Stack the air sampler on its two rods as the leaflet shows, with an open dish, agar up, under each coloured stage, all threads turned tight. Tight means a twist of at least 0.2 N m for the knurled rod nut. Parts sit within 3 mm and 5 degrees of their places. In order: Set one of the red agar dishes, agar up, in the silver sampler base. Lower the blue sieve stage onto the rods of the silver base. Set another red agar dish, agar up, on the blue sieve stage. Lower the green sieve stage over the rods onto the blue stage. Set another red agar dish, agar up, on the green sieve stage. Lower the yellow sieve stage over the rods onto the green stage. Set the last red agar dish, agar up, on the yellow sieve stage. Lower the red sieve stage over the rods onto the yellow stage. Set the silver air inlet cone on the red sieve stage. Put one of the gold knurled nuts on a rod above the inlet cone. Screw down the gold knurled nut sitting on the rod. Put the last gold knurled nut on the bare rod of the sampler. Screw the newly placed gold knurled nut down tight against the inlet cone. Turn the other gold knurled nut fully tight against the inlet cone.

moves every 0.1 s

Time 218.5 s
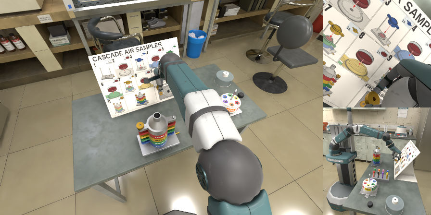C552 R499628379500600500477500597011t516529624i515565625m507545563e529566265 E570552

R501499500
hold
hold
hold
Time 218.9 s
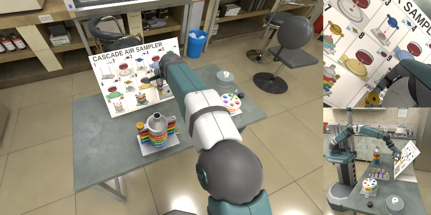C552 R499627379500600500477500597011t516529624i515565625m507545563e529566266 E570552

R501499498
R502495491
R505490482
R508484470
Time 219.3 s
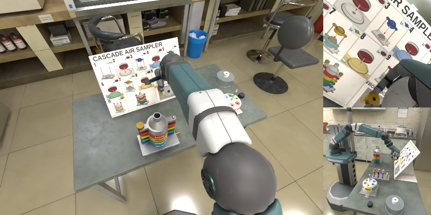C552 R501625374500600500477500597011t516529624i515565625m507545563e530561262 E570552

R510479462
R511476457
R512476455
R512476455
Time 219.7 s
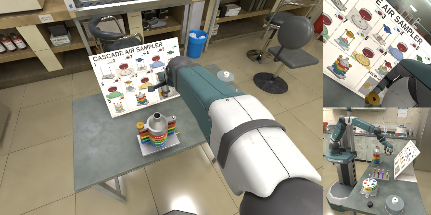C552 R505616356500600501478499597011t516529624i515565625m507545563e534547246 E570552

R512476455499501500500
R512476455
R512476456
R510479461
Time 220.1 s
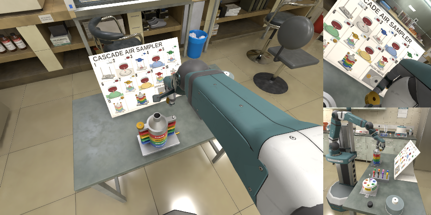C552 R510606338500600501479499598011t516529624i515565625m507545563e538537228 E570552

R508484467
R507493473
R506502478
R503510486
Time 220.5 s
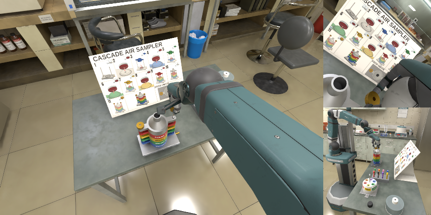C552 R513604328500600501479499598011t516529624i515565625m507545563e541533216 E570552

R501514494
R500511499
hold
hold
hold
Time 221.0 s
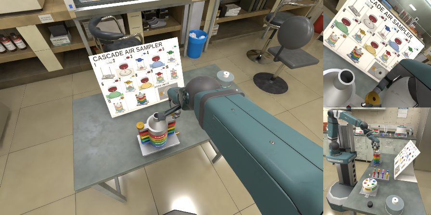C552 R513608327500600500478500598011t516529624i515565625m507545563e541533216 E570552

R500500500
R500502501
R501503501
R501503501
R500503500
